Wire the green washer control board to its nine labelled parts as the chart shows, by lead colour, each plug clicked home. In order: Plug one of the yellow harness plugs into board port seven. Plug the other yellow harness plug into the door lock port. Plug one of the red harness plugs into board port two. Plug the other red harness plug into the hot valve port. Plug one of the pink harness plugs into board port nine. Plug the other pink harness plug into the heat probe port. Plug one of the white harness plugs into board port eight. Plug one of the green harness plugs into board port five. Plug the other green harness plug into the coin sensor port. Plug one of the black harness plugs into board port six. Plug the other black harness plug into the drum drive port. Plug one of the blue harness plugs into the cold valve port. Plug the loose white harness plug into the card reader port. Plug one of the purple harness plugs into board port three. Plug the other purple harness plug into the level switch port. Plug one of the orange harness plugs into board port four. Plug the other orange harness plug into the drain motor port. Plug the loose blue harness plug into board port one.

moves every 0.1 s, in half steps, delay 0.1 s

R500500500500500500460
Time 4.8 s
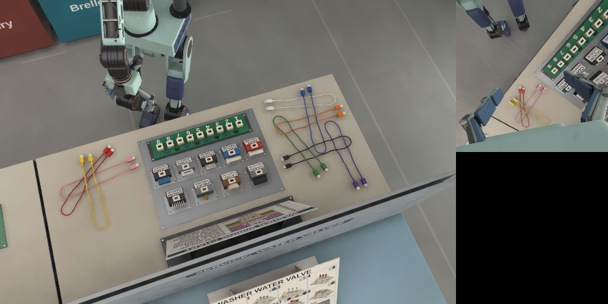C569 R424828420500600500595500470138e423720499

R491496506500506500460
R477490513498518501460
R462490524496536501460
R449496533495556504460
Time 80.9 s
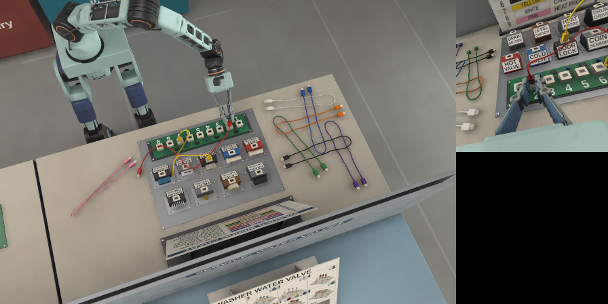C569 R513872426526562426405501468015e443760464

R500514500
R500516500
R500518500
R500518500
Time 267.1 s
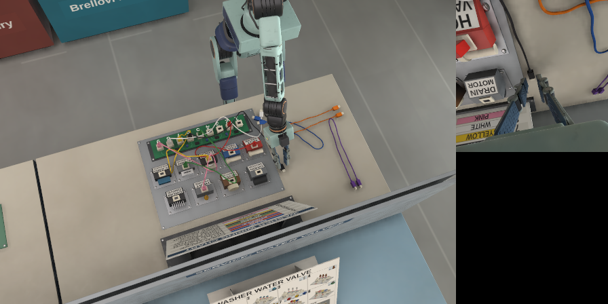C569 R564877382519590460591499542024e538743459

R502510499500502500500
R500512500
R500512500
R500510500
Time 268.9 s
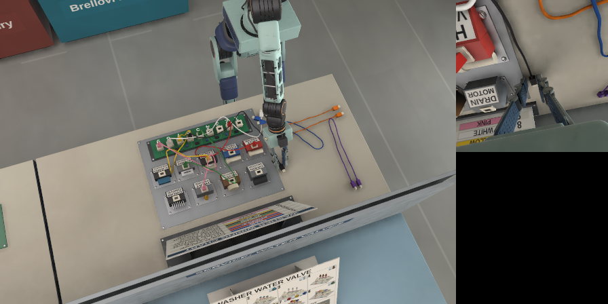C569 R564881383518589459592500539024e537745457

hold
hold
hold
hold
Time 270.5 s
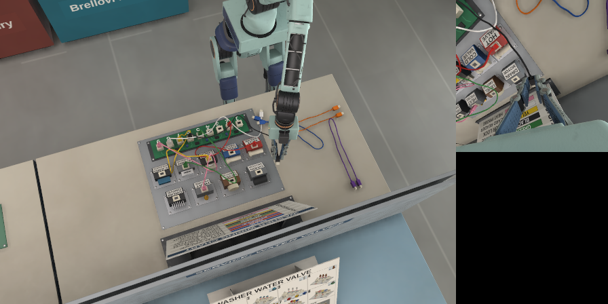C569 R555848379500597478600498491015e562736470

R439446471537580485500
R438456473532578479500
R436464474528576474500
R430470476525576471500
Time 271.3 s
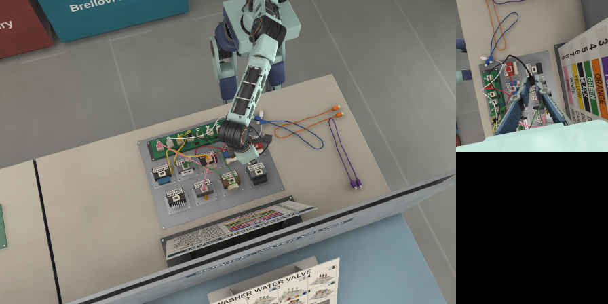C569 R529829368532594509531499405015e537762445

R424490483499578460500
R423492485493578462500
R423496485488578464500e472448543
R426502486482578466500
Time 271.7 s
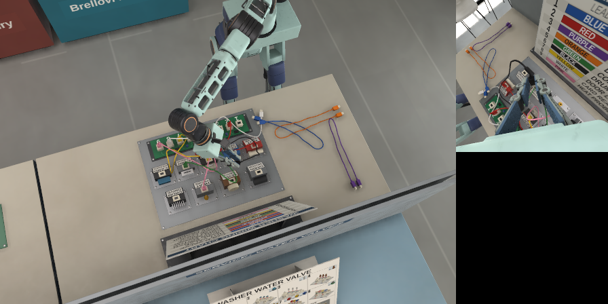C569 R512827365557580483472499404015e521759449

R423506485479578470500
R420512482474578474500
R415520480474576478500
R405534478474566484500
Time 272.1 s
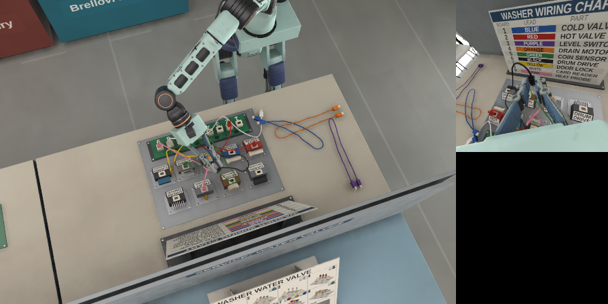C569 R496828361552560438424499435015e517748459

R396546472478552489500
R392560467487530494500e454560471
R400570465496512500500
R419578470
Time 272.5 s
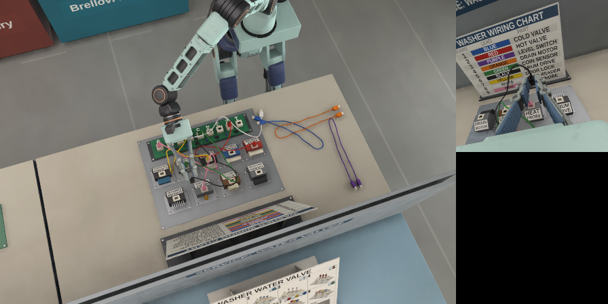C569 R474837355529544415405501468015e510753459

R442580480
R467570487
R484560491
R494544496
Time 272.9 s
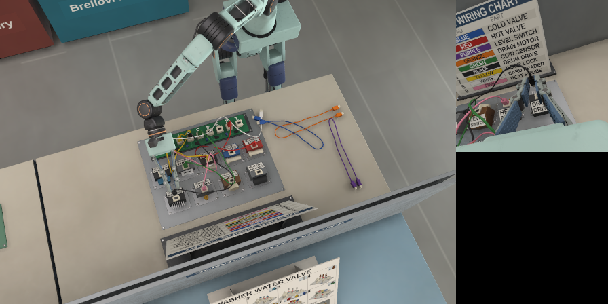C569 R461853350528544415405501470015e499771453

R497528499
R499514498
hold
hold
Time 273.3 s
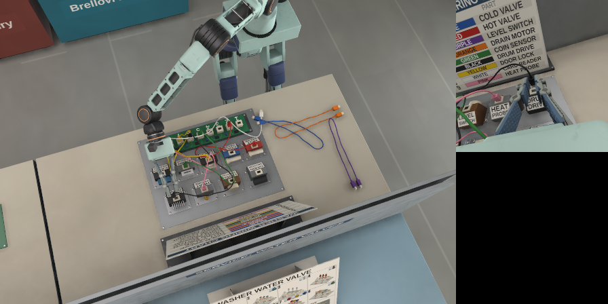C569 R460860350527544415405500470015e497776452

hold
R503502501
R504506500
R506508500499498498500
R507510501
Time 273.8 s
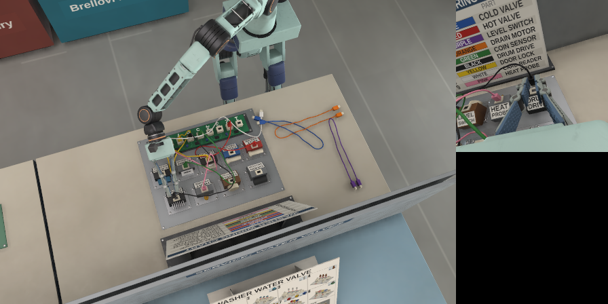C569 R460861350527544415405500470015e497776452

R505510502
R505510502499500498500
R503510503
R500510504
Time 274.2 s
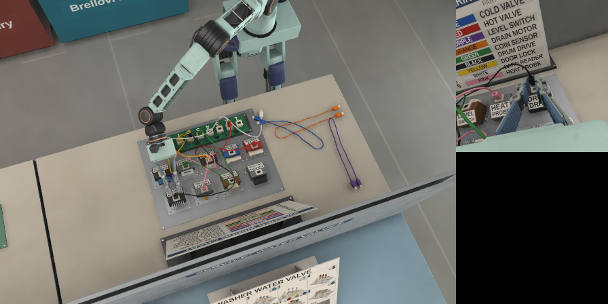C569 R461863350529543415405501469015e496777452

R500510504
R501510502
R501508502
R498504501
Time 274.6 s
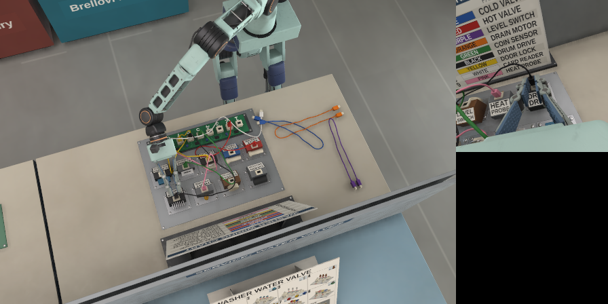C569 R462865351529543415405501469015e496779451

hold
R497504497
R498506494
R500506494
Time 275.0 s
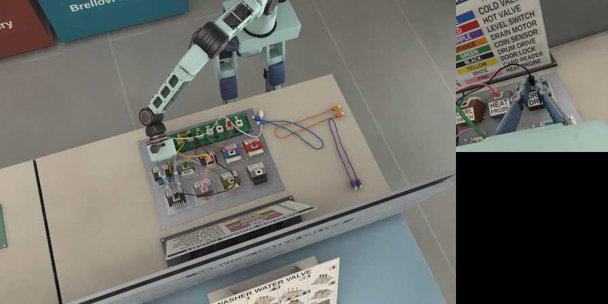C569 R461865351529543414405502468015e495779451

R505504496
R507504497
R506506498
hold
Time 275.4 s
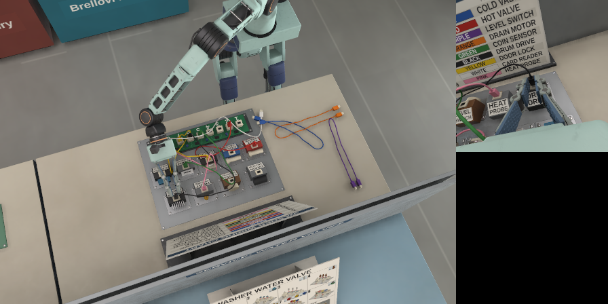C569 R461866351528543414405501469015e496779451

R503508497
R502508495
R503508492
R505508491
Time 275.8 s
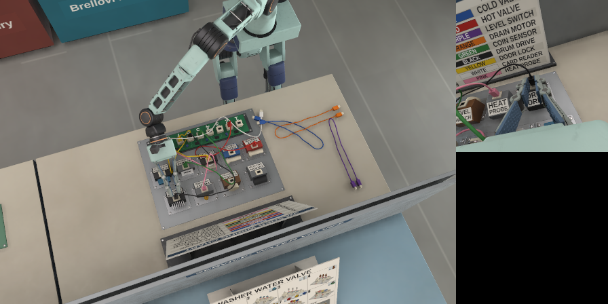C569 R461866350529543414405501469015e495780451

R508510493
R507510497
R506512500
R504514500
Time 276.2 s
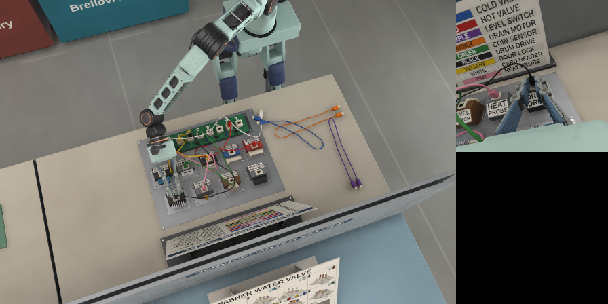C569 R461866350528543414405501469015e496780451

R503516503
R501520504
R503522503
R503524501
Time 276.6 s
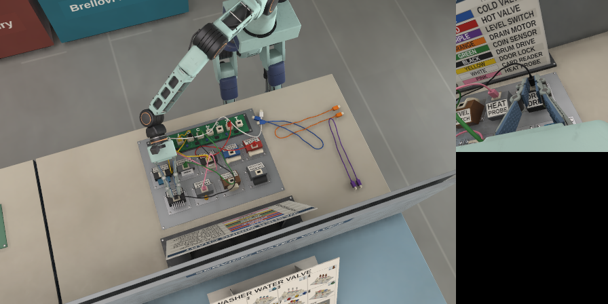C569 R461866350528542414405501469015e495781451

R503526501
R503528501e507512491
R503530501
R503532501
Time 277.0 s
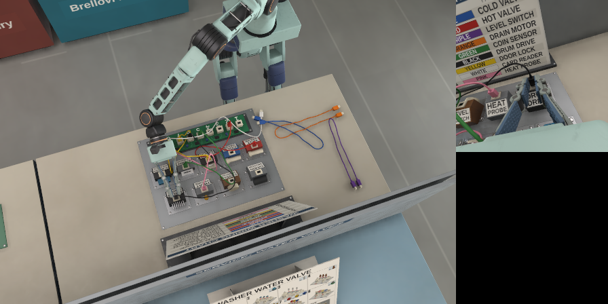C569 R461867350529541413405501469015e495782451

R504528499
R504532499
R504536499
R504540499
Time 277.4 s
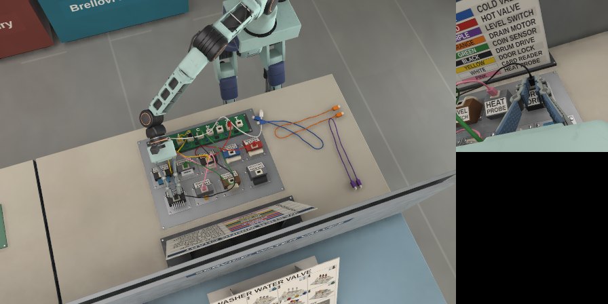C569 R461868350529540413405501469015e495783451

R499506496502500499500
hold
hold
R500504496
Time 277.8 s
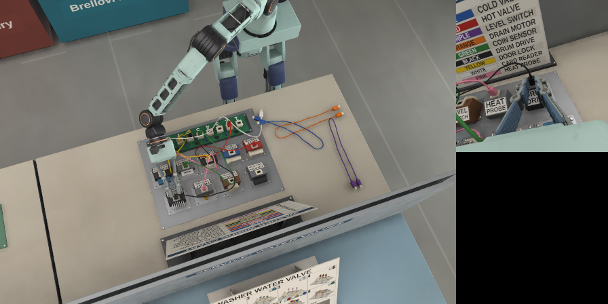C569 R461868350529540413405501468015e494783451

hold
hold
hold
R500502496500500500510
R500502496500500500505
